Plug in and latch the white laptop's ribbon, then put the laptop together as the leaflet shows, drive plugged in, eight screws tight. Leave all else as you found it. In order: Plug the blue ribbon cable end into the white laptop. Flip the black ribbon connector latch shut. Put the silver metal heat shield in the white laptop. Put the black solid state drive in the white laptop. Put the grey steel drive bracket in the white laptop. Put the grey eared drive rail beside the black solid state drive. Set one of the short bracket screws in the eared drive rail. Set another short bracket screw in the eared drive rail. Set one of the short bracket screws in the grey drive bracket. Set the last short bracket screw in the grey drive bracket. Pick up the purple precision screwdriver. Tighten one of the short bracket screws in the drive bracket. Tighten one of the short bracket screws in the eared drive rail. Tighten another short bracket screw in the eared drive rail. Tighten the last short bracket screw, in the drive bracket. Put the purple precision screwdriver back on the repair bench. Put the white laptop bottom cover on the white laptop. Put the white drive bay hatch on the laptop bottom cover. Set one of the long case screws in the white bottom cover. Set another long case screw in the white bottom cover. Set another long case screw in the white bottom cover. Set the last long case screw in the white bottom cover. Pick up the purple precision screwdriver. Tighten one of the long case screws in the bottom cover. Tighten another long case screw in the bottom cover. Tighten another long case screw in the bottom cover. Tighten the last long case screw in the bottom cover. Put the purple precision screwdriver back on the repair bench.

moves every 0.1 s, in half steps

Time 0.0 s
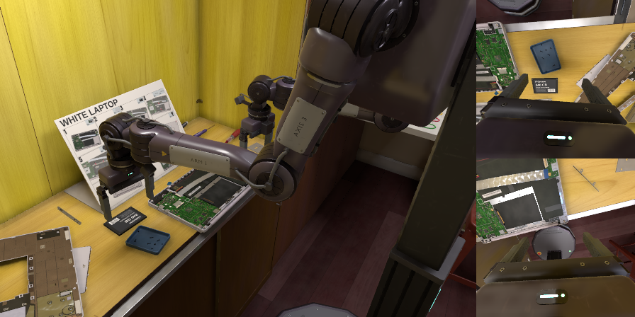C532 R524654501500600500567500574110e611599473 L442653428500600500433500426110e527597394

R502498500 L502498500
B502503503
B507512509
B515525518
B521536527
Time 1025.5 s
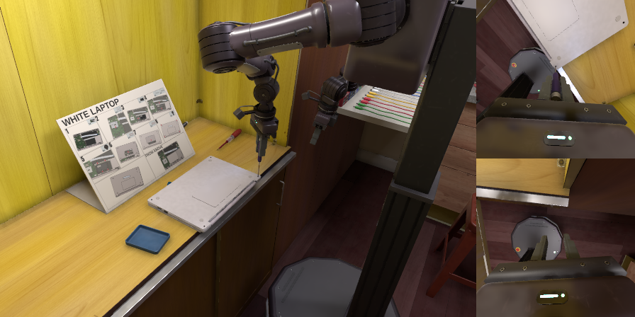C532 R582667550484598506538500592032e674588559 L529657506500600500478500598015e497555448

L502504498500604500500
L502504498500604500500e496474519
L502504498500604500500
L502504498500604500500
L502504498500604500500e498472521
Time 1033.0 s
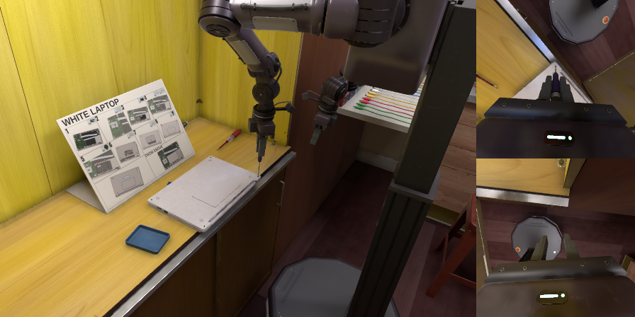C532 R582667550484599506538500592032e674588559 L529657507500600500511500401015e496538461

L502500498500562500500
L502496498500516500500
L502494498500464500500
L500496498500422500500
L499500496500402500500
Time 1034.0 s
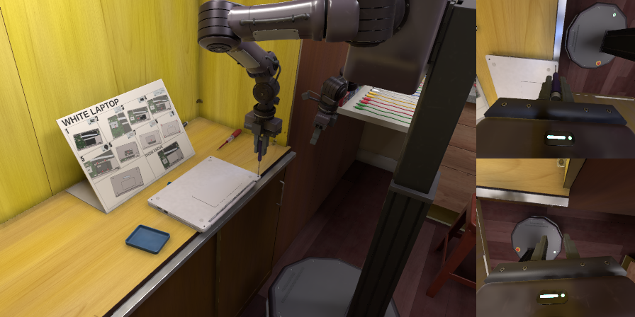C532 R582667550484599506538500592032e674588559 L528657507500600500589500455015e495547454

L502500498500400500500
L502500498500400500500
L502500498500398500500
L500500498500398502500
L500500498500398502500e502514491
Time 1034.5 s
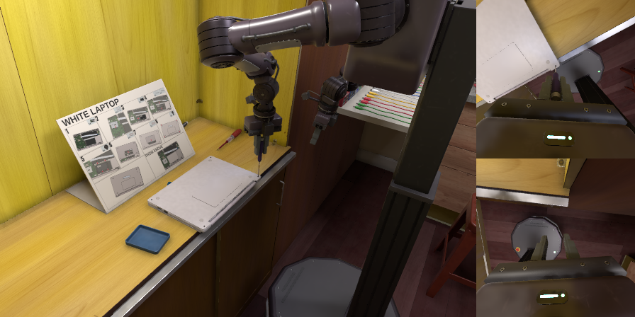C532 R582667550484599506538500592032e674588559 L528657506500600500588500547015e496554449

L502498500500400500500
L504498499500400500500
L502500498500398500500e506520489
L502500498500398500500
L502500500500400500500
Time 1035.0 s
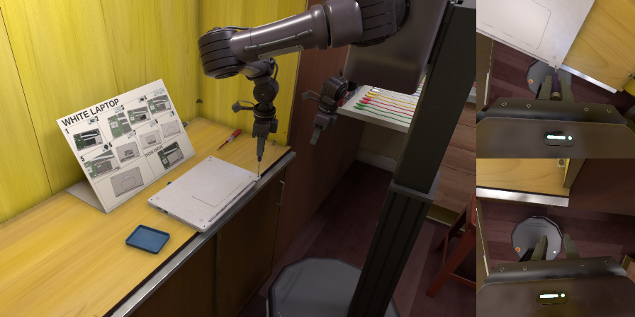C532 R582667550484599506538500592032e674588559 L529657506500600500512500599015e498559446

L502500498500400500500
L502500498500398502500
L502500498500398500500e507518494
L502498500500398500500e499498504
L502498500500400500500
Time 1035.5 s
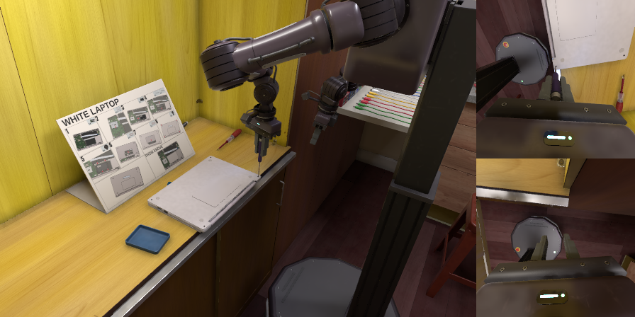C532 R582668550484599506538500592032e674588559 L529657506500600500433500574015e499564444

L502500500500406500500e500502502
L502504498500442500500e497494507
L500504500500480500500
hold
Le498496502
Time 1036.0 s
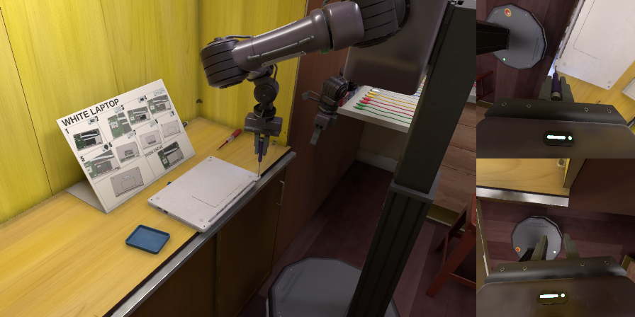C532 R582667550484599506538500592032e674588559 L529657507500600500404500528015e499563444

hold
hold
L502504498500542500500
L502504498500586500500
L502504498502602500500
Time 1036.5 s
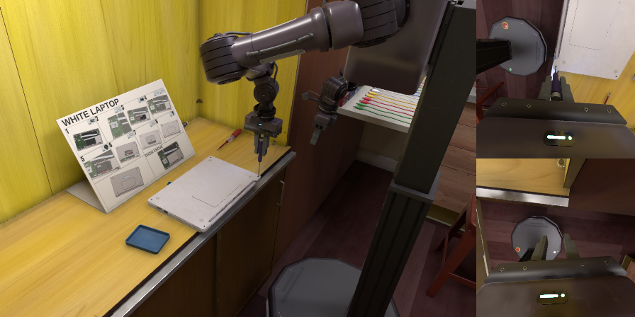C532 R582667550484599506538500592032e674588559 L529657507500600499417501556015e498561446

L502504498502602500500e492474512
L502504498502604500500
L502504498500604500500
L502504498500604500500
L502504498502604500500e496474517
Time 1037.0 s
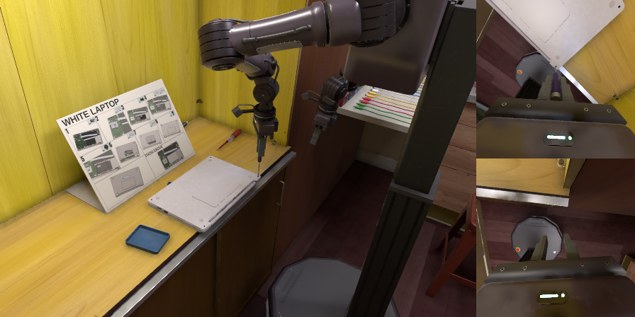C532 R582668550484599506538500592032e674588559 L529657506500600499487501599015e496554449

L502504498502604500500
L502504500500604500500
L502504500500604500500
L502504498502604500500e501472522
L502504498502604500500
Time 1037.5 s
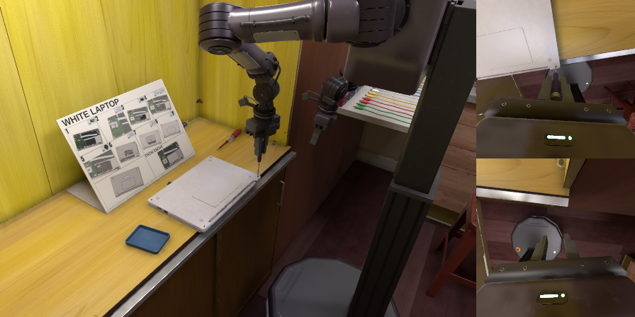C532 R582667550484599506538500592032e674588559 L528657506500600500580500560015e496546455

L502504500500604498500
L502504500500604500500
L502504498500604500500e502494510
L502504498500604500500
L502504498500604498500e500502502
